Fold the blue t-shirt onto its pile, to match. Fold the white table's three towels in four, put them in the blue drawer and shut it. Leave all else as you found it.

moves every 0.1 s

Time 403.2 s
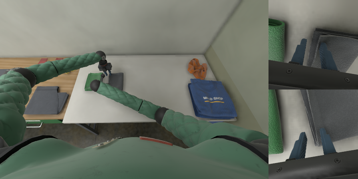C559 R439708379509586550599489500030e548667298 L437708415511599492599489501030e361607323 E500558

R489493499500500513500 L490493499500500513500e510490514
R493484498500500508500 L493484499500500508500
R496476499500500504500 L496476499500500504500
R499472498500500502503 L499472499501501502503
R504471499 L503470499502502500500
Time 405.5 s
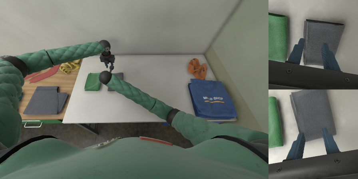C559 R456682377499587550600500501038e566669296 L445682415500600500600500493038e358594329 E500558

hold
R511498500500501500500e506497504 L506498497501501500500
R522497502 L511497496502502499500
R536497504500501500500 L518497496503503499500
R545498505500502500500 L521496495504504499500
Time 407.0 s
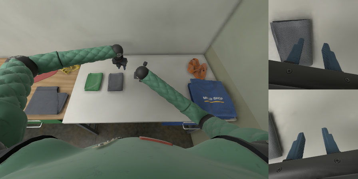C559 R516680386504587550600500492038e611663286 L474679409506598517597498475041e366598333 E500558

R549497506500502500500e532489492 L523496495504504499500
R549497506500502500500e532487491 L523496494504504499500
R548497505500502500500e530487491 L523496494504504499500
R548497505501502500500e529487491 L523496494503504499503
R548497505501502500500e529486491 L522496495504504499500
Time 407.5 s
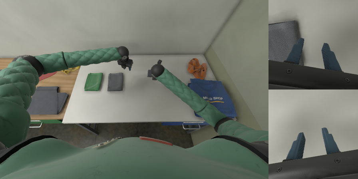C559 R542679390506586550599500488038e629657280 L485678407509597523595499468042e370599336 E500558

R548497505500502500500e527485491 L523496495504504499500
R549497505500503500500e527484491 L523496494504504499500
R548498505 L522496494504504499500
R547497505500502499500 L522496495504504499500
R545496505500502499500 L522496495504504498500
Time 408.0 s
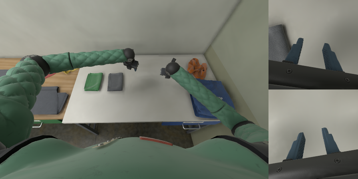C559 R567678393508587549599500485038e645648273 L497676405513595529592500460044e375601339 E500558

R538497504 L517497495503503499500
R527498503500501500500 L511497496502502499500e510501505
R513497501 L505497498
L501498499
hold
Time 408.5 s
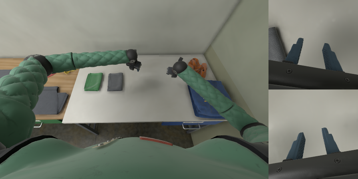C559 R577678395508587549599500483038e651644269 L502676404514594531591500458044e378602340 E500558

hold
hold
hold
R499499499 L498499499
R498499499 L497499499
hold
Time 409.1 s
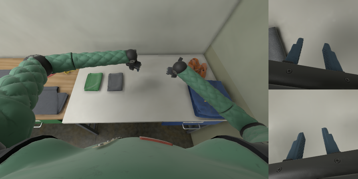C559 R576678395508587549599500483038e651644269 L501676404514594531591500458044e378602340 E500558

hold
hold
R499498499e492506502
Re482517497
Re474526493
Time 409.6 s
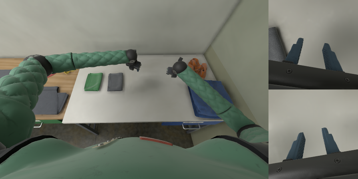C559 R576678395508587549599500483038e648646268 L501676404514594531591500458044e378602340 E500558

Re469530491
Re467529491
Re465528492
Re464527493
Re462526493
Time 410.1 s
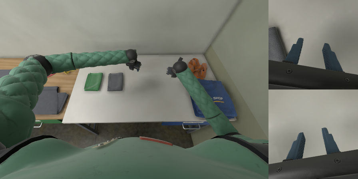C559 R576678395508587549599500484038e633661261 L501676404515594531591500458044e378602340 E500558

Re461524494
Re460522495
Re458521497
Re458520498
Re462517499
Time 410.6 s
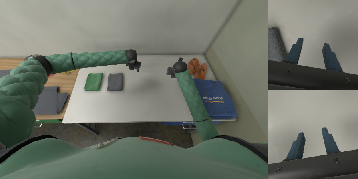C559 R577678395508587549599500484038e613672255 L502676404515594531591500458044e378602340 E500558

hold
hold
hold
hold
R509499502500502500500
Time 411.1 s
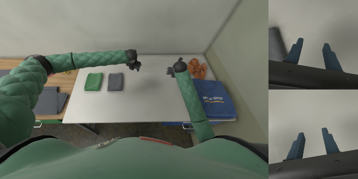C559 R577678395508587549599500483038e609675255 L502676404515594531591500458044e378602340 E500558

R518500505500504500500
R530502508500506500500
R537503510499508500500
R542503512499509500500
R542503512499508500500
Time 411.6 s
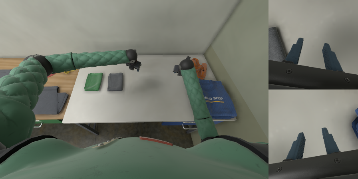C559 R595680401514587547596500471038e611673257 L502676404515594531591500458044e378602340 E500558

R544503512499509500500
R542503512500509500500
R541503512500508500500
R541502512499508500500
R532501509499507500500
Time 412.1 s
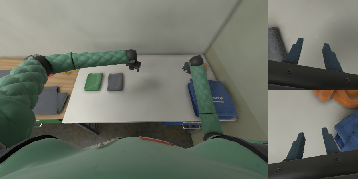C559 R617683408520588542590500457038e615670262 L501676404514594531591500458044e378602340 E500558

R523501506500505500500
R512499503
hold
hold
hold
R499498499500501500500
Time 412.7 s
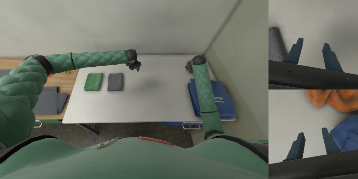C559 R622683409522588542589500454038e616669264 L501676404514594531591500458044e378602340 E500558

hold
R501499501499501500504
R505501505498503501500
R509503511497507503508
R513507516495510504500
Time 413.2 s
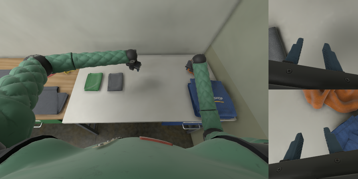C559 R624685411522590538586501449046e615669268 L501676404514594531591500458044e378602340 E500558

R515509519494512504505
R516512519494512504500
R516513517494512505505
R516514516494513505500
R514514514494511504500
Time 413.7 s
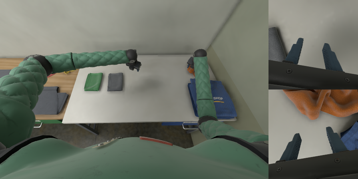C559 R633692421521595523573501431056e610665284 L501676404514594531591500458044e378602340 E500558

R515516515496508503500
R515517514498504501500
R514520513
R510523509
R505526504501500500500
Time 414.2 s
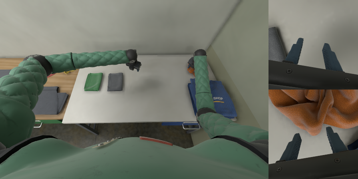C559 R640703429520597517567499426056e608660294 L501676404514594531591500458044e378602340 E500558

R501524500
R500518499
R499510499
R499504499
hold
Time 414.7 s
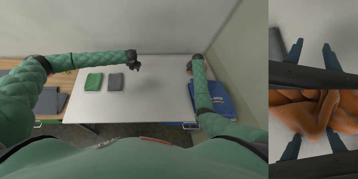C559 R641713429519597517567500426056e607661294 L501676404514594531591500458044e378602340 E500558

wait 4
R499497499
hold
hold
hold
R499498499500500500491
hold
hold
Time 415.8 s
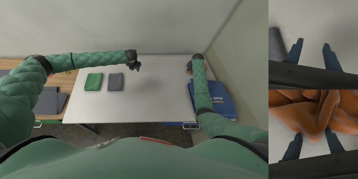C559 R641712429519597517567500426047e607661294 L501676404514594531591500458044e378602340 E500558

hold
R499497499500500500490
hold
hold
hold
R499498498500500500490
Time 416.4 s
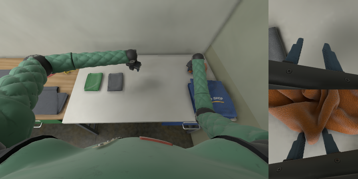C559 R641712429519597517567500426037e607660294 L501676404514594531591500458044e378602340 E500558

hold
R499498499
hold
R499498499500500500490
R499498499500500500490
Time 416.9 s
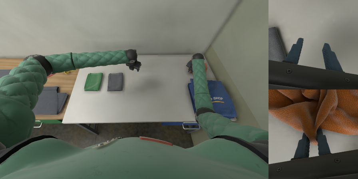C559 R641712429519597517567500426017e607660294 L501676404514594531591500458044e378602340 E500558

hold
hold
R499498499500500500491
hold
hold
hold
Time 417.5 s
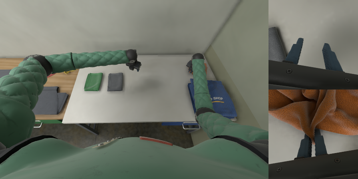C559 R640712429519597517567500426009e607660294 L501676404514594531591500458044e378602340 E500558

hold
hold
hold
hold
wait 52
R494493501 L498499494502500500500
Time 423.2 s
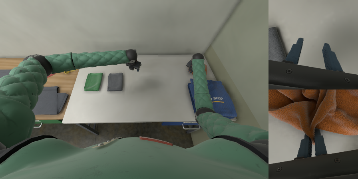C559 R640712429519597517567500426009e607660294 L501676404514594531591500458044e378602340 E500558

R489487504 L498499489503500499500
R481479508501500499500 L497499483504499498500
R477474510 L496498480506499497500
R474472509 L496499477507499497500
R474471507 L497499477506499497500
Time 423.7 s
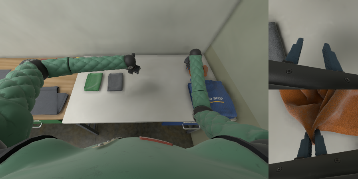C559 R631703433520596518567500426009e604660298 L500676396517590539591500459044e372605335 E500558

R473471504501498499500 L499498478506499497500e493507492
R473472502502497499500 L499498480506499497500
R473473499502496498500 L500497481506499497500
R473472498502495498500 L500497480506499498500
R474472498503495497500e496498503 L500497481506500498500
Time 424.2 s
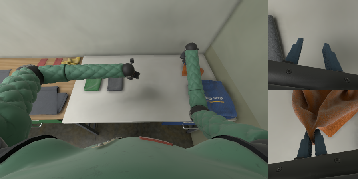C559 R617689435521595522571500430009e600661298 L500675385520585549592500461044e368609329 E500558

R473472498503495497500e496498504 L500498481506500497500
R473472498503495497500e494499505 L501497482506499497500
R472473497503495498500e493500506 L501498481506499498500
R473472497503496498500 L501496483506499498500
R473473496503496498500 L501497483506499497500
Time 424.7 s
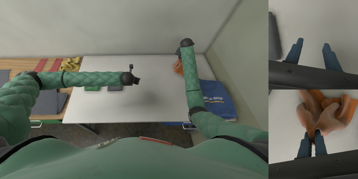C559 R604675434523593529577500436009e598663297 L501674376523578558593500462044e365615324 E500558

R473473496503495498500 L501497483506499497500
R474473495502495497500 L500497483506500498500e497507492
R474472496503494497500 L501497484506500498500e498506494
R474471496504494498500 L501497485506499498500e499507494
R474471494504493498500 L502498485505499498500
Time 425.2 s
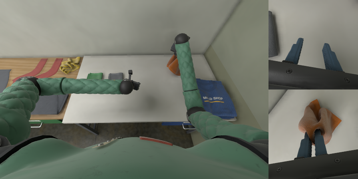C559 R590661432524590537583500444009e596663298 L502674368526570566593500463044e364619319 E500558

R475470493505493498500 L502497485505500498500
R476472492505493499500 L502497485504500498500
R475472491505493499500 L502497484504499498500
R475472489505493498500 L503497485504499498500
R476472488505493498500 L504498486504500499500
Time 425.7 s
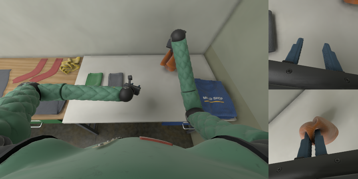C559 R577646428522585548590502456008e595664297 L503673361528564572593500464044e363625314 E500558

R477473487505493499500 L504498487504500499500e502505497
R477473486505493499500 L504497487505500499500e502505497
R477473485505493498500 L504497486505500498500e502507496
R478473484505493498500 L504498487504499498500e503508496
R478472483505492499500 L504497488504499498500
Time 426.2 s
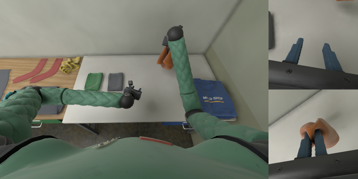C559 R564633421517580558595503468008e594664297 L505672355529558577594500465044e365629312 E500558

R478473483504493499500 L504497488504500499500
R479474482504493498500 L504498488504500499500
R479474481505493498500e501498503 L505498488504500499500
R480474480505494499500e502498503 L505498489504499499500
R479473479505493499500 L505498489504499498500
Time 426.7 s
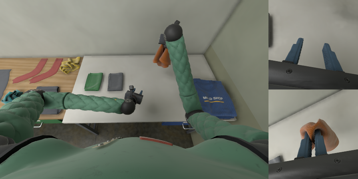C559 R553619412512574566598502480008e595664297 L507671349529551581594501465044e367633309 E500558

R480473478505493499500 L506497490504500498500
R481475478504493499500 L506497490504500499500
R480475477504493498500 L506497490504500499500
R481475477505494498500 L505498491504500498500e505504499
R482474477505494499500 L505498492504499498500
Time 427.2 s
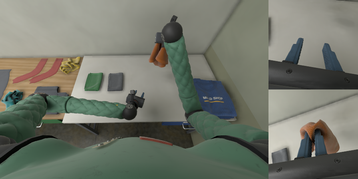C559 R543607401505568573600501492008e594664298 L510670345531545584594500466044e369637306 E500558

R482475477504494499500 L506498492504499499500
R486480481503495499500 L505498493503500499500
R490485486503496499500 L504498495
R495492492 L502499497501500500500
hold
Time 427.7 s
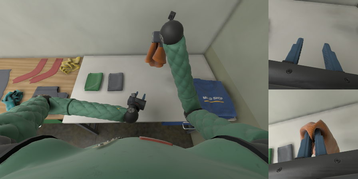C559 R536598392500564577600499500008e593663301 L512670342531541586594500466044e371640305 E500558

hold
hold
hold
hold
R502499498 L501498499
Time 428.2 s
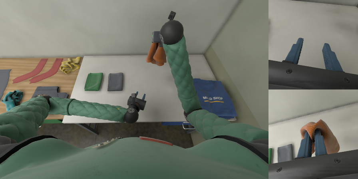C559 R536598392500564577600499500008e593663301 L512670342531540586594500466044e371640305 E500558

hold
L501499499
hold
hold
hold
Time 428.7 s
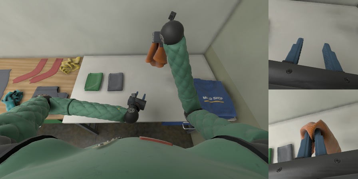C559 R536598392500564577600499500008e593663300 L512670342531540586594500466044e371640305 E500558

hold
hold
hold
hold
hold
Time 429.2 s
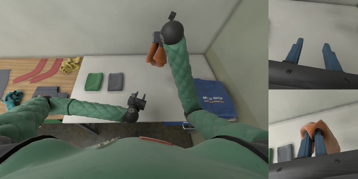C559 R536598392500564577600499500008e593663300 L512670342531540586594500466044e371640305 E500558

hold
hold
hold
hold
hold
